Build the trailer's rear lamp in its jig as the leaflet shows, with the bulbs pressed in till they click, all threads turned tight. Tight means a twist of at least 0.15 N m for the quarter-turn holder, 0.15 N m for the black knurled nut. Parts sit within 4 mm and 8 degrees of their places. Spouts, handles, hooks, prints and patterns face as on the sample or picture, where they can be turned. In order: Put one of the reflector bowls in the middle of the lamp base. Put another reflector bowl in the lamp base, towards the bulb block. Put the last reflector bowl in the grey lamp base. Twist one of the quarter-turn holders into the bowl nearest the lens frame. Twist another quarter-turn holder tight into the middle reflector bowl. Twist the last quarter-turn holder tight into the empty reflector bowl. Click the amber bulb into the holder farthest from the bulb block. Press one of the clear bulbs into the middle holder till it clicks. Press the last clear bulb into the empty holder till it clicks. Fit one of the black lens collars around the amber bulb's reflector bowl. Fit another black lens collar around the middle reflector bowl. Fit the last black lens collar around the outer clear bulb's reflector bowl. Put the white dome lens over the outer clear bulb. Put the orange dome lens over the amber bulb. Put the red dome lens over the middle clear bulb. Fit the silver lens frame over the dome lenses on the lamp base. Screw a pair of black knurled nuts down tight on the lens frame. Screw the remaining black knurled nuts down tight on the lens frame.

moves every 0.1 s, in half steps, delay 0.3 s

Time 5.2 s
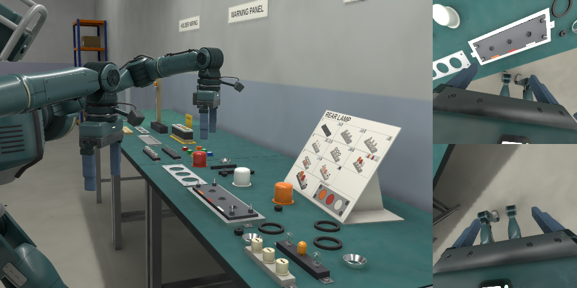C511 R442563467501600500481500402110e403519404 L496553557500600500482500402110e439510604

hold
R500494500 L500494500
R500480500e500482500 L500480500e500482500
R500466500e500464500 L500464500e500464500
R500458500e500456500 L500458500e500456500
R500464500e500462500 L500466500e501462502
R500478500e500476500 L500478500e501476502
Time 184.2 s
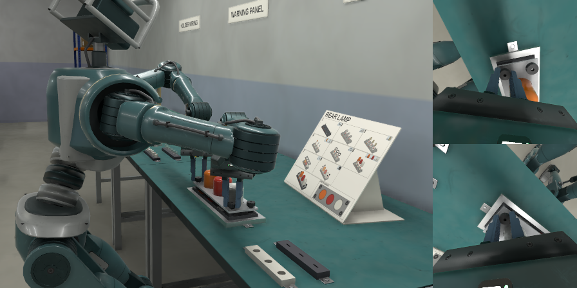C511 R513593518501600499408501539021e519539444 L488594580500600500599500484021e458513644

R501502502502624499500 L501500502500622500500
R501500502500624500500 L501500502500622500500e500500500
R501500502500622500500 L500500500500622500500
R501502502500622500500 L500500500500624500500
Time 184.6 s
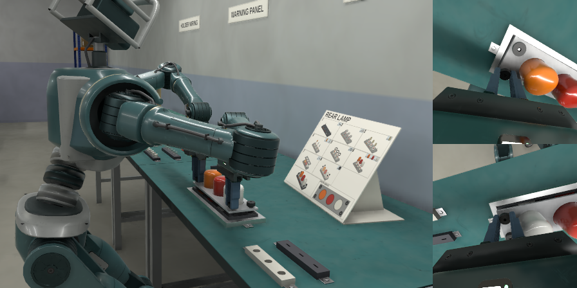C511 R513593519501600499473501596021e519540444 L488594580500600500549500413021e458513644

R501500502500622500500 L500500500500622500500e500502500
R500500500500618500500 L500500500500618500500
R500500500500578500500 L500500500500580500500
R500500500500532500500 L500500500500532500500
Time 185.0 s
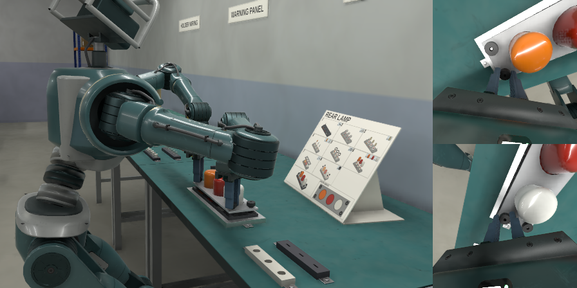C511 R513593519500600500559500581021e519542444 L488594580500600500462500407021e457514644

hold
hold
R500500500500498500510 L500500500500500500510
R500500500500498500506 L500500500500500500506
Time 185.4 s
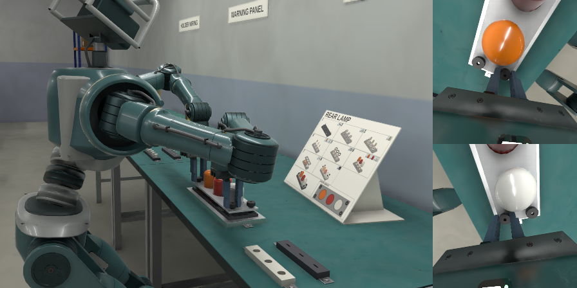C511 R513593519501600500593499536021e518543444 L488594580500600500418500443021e457515645

R500500500500500500500
hold
R500500500500496500500 L500500500500494500500
R500500500500458500500e502490499 L500500500500454500500
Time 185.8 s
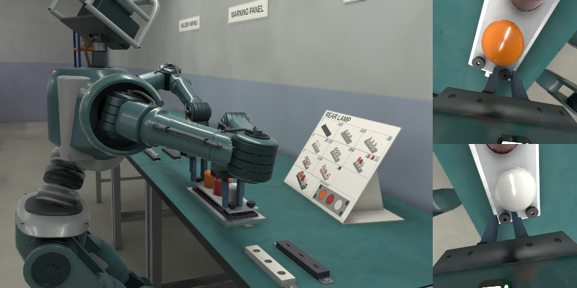C511 R513593519501600500593499536028e518543444 L488594580500600500418500443029e457515645

R500500500500414500500 L500500500500408500500
R500500500500390500500 L500500500500382500500e502494496
R500502500500386500500 L502500499500378500500
R500500500502386499500 L502500499500376500500
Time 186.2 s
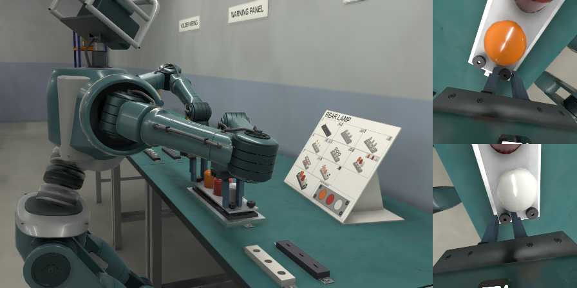C511 R513593519501600500589500546027e518542444 L488594580500600500426500433027e457514644

R500500500502388499500 L500500500499378498500e499494498
R500500500500386500500 L500500500499378498500
R500500500500386500500e502490499 L500500500500378500500
R500500500500386500500 L501500502500378500500
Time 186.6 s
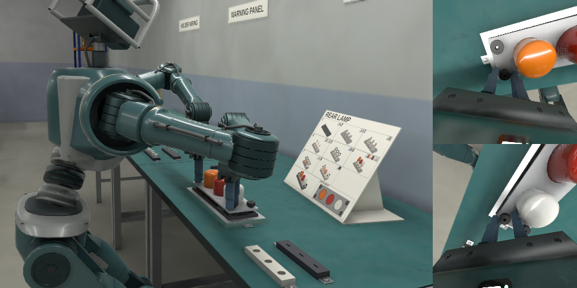C511 R513593519501600500527500596027e519541444 L489594580500600500504500400027e458514644

R500500500500386500500 L501500502500378500500e498494501
R500500500500386500500 L500500500500376500500
R500500500500388500500 L500500500500378500500
R499500498500386500500e502490499 L500500500499378498500e499492498
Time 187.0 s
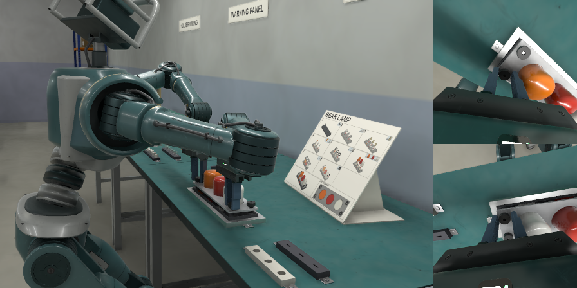C511 R513593519501600500447500585027e519540444 L489594580500600500580500440027e458513644

R500500500500386500500 L498500501499378498500
R500498500500386500500 L500500500500378500500
R500500500500386500500 L500500500500376500500e502492496
R500500500500386500500 L500500500500376500500
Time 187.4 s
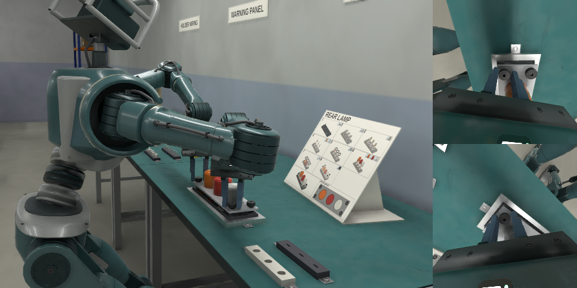C511 R513593519501600499402501518027e519539444 L489594580500600500597500525027e458512643

R500500500501386502500 L498500501500378500500
R500500500501384502500 L500500500499376498500e499492498
R502500499500386500500 L500500500499378498500
R502500499500386500500e501490502 L499500498500378500500
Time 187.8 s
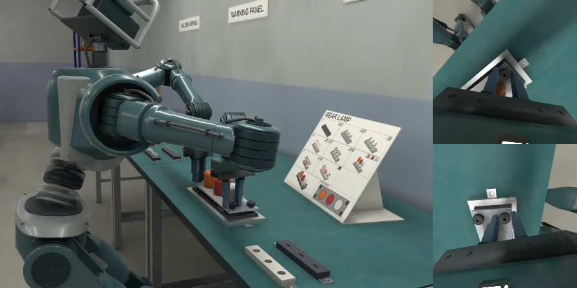C511 R513593519501600500420501440027e519538444 L489594580500600500541500591027e458510643

R500500500500386500500 L500500500498378501500
R500500500500386500500 L500500500500378500500e502488493
R500500500500386500500 L500500500500376500500
R500500500500388500500 L499500498500378500500
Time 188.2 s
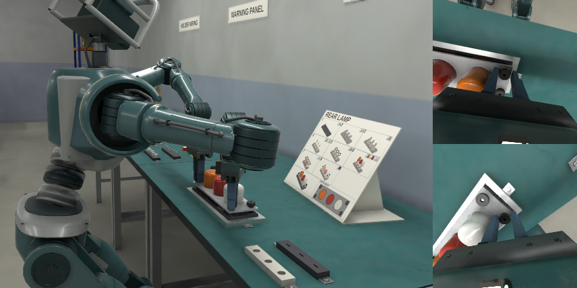C511 R513593519501600500491500400027e519537444 L488594580500600500454500589027e458509642

R500500500500386500500 L500500500500382500500
R500500500500386500500e501490502 L500500500500422500500
R500500500500390500489 L500500500500468500489
R501500502500426500500 L500500500500494500500
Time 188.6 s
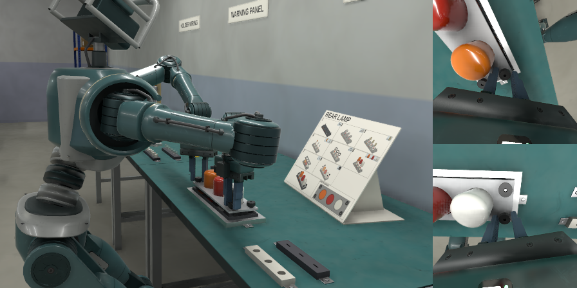C511 R513593519501600500568499426027e519536444 L489594580501600500402501520027e458507642

R500500500
hold
R500500500500506500500 L500500500500506500500e500494497
R500500500500544500490 L500500500500546500500e500496500
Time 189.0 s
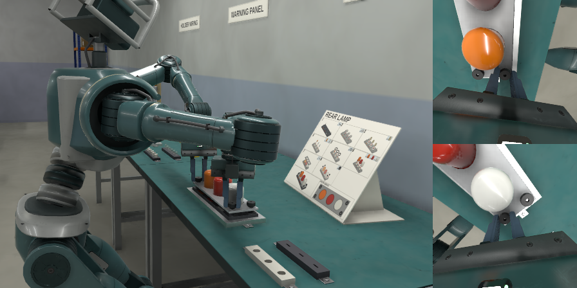C511 R513593519501600500599499489022e519534444 L489594580501600500401501485022e458507641

R500500500500592500500 L500500500500592500490
R500500500500618500500 L500500500500616500500
R500500500500622500500 L500500500500622500500
R500500500500622500500 L500500500500624500500e498508504
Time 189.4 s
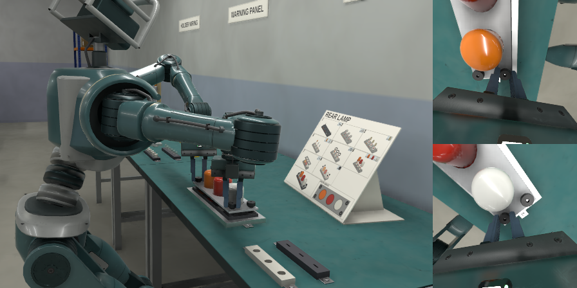C511 R513593519501600500598499479021e519534444 L489594580501600500400501498021e458506641

R500500500500624500500e500500500 L500500500500624500500
R500500500500624500500 L501500502500622500500
R500500500500624500500 L500500503500624500500e500504500
R500500500500624500500 L500500503502624499500
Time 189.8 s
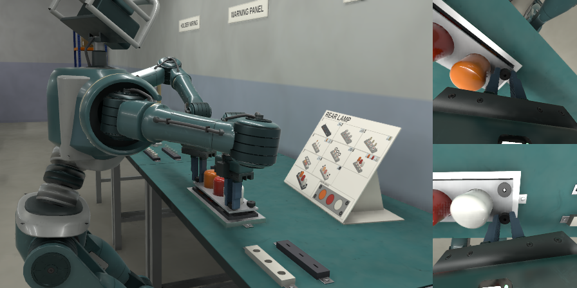C511 R513593519501600500547499412021e519536444 L489594580501600499434501575021e458509642

R500500500500624500500 L501500502502624499500
R500500500500624500500 L501500502502624499500
R499500498500624500500 L501500502502624499500e502504499
R500500500500622500500e500500500 L501500502502622499500
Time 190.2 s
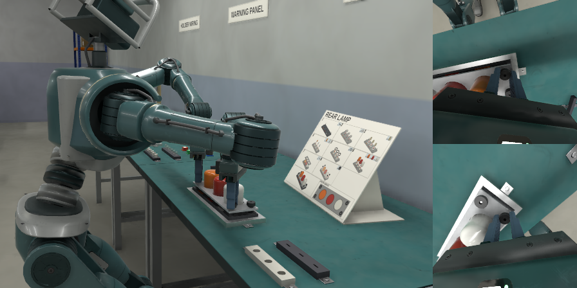C511 R513593519501600500472500404021e519537444 L489594580500600499505501600021e458510643

R500500500500624500500 L501500502502624499500
R500500500500622500500 L501500502502624499500
R498500501500624500500 L501500502502624499500e498502504
R498500501500624500500 L501500502502624499500
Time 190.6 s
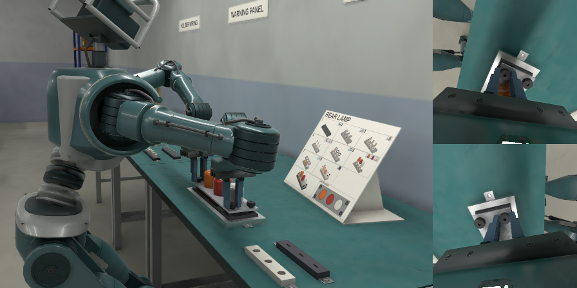C511 R513593519501600500404501474021e519538444 L489594580500600499587501548021e458511643

R500500500500624500500e500502500 L501500502502622499500
R500500500500622500500 L501500502499622498500
R500500500500622500500 L501500502499622498500e497500503
R500500500500624500500 L501500502499624498500
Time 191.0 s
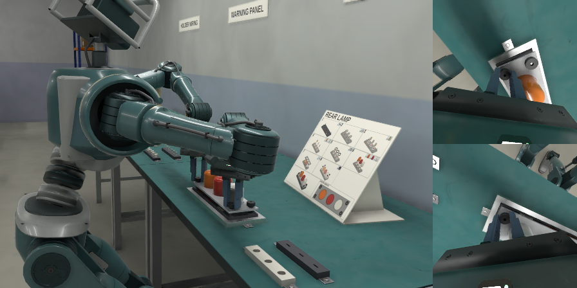C511 R513593519501600500419501559021e519540444 L488594580500600500592500462021e458513644

R500500500500624500500 L503500500499624498500
R500500500500624500500 L503500500499624498500e498502501
R500500500500622500500 L502500499499624498500
R500500500500622500500e500500500 L500500500500624500500
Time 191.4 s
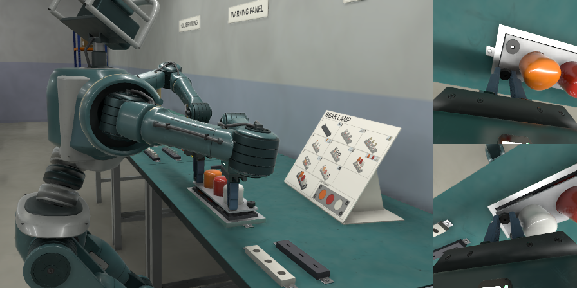C511 R513593519501600500495500600021e519541444 L488594580500600500529500404021e458513644

R501500502500618500500 L500500500500618500500
R501500502500578500500 L500500500500576500500
R500500500500534500500 L500500500500532500500
hold
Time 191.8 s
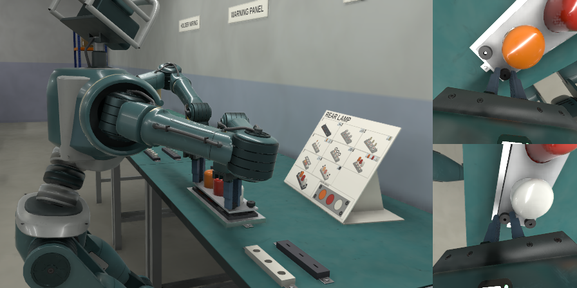C511 R513593519501600500575499566021e518542444 L488594580500600500442500419021e458514644

hold
hold
hold
hold
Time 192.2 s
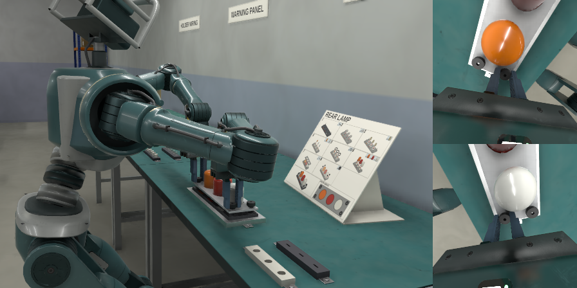C511 R513593519501600500593499536021e518542444 L488594580500600500418500443021e457515644

hold
hold
R499500498500500500510 L500500500500500500510
R499500498500500500506 L500500500500500500506
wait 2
R501500502500478500500 L500500500500478500500
R501500502500430500500 L500500500500432500500e500496500
R498500501500392500500 L502500499500394500500
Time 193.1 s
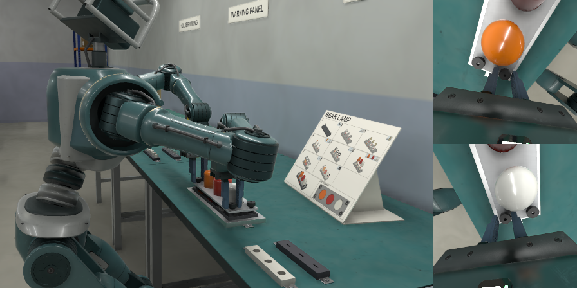C511 R513593518501600500593499536027e518542444 L488594580500600500418500443027e457515644

R498500501500378500500 L502500499499378498500e500494497
R500500500500376500500 L500500500499376498500
R500500500500378500500e502490499 L500498500500378500500
R500500500500378500500 L500498500498378501500
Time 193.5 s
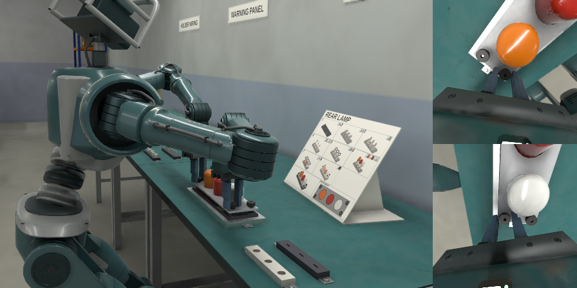C511 R513593519501600500569500572027e518542444 L489594580500600500449500414027e458514644

R500500500500376500500 L500500500500376500500e500494500
R500500500500376500500 L501500502500376500500
R500500500500378500500 L501500502500378500500e500492497
R500500500500376500500 L500500500500376500500
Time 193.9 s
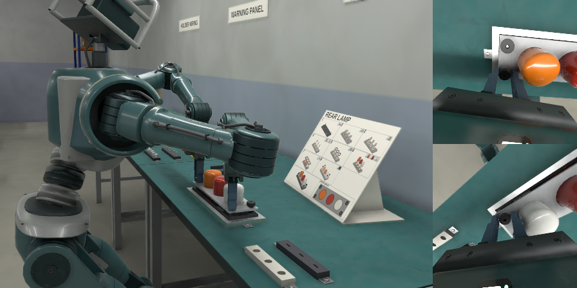C511 R513593519501600500487500599027e519540444 L489594580500600500535500406027e458514644

R500500500500378500500 L500500500500378500500
R502500499500378500500e500490497 L500500500499378498500e499494498
R502500499500376500500 L498500501499376498500
R500500500500378500500 L499500498500378500500
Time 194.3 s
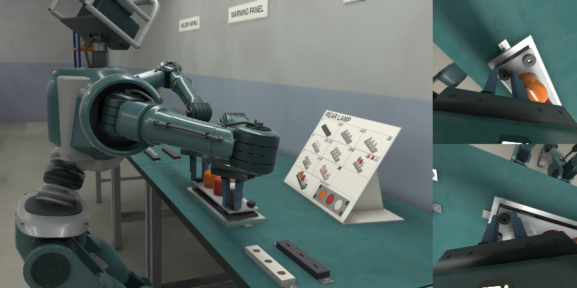C511 R513593519501600500414501552027e519539444 L489594580500600500595500470027e458512643

R500500500500376500500 L500500500500376500500e502494496
R500500500500376500500 L500500500500376500500
R500500500500378500500 L498500501500378500500
R500500500500376500500e501490502 L500500500500378500500e500492497
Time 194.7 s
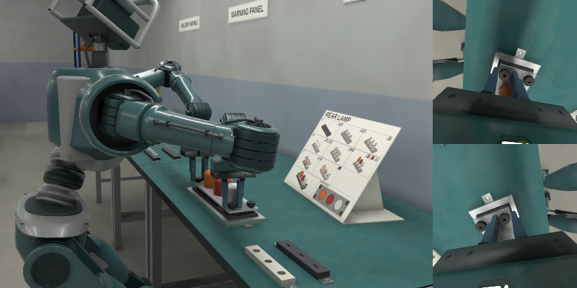C511 R513593519501600500406501466027e519538444 L489594580500600500584500555027e458512643

R500500500500378500500 L500500500500378500500
R500500500500376500500 L500500500500376500500
R500500500498376501500 L500500500500376500500e500490497
R500500500498378501500 L500500500500376500500
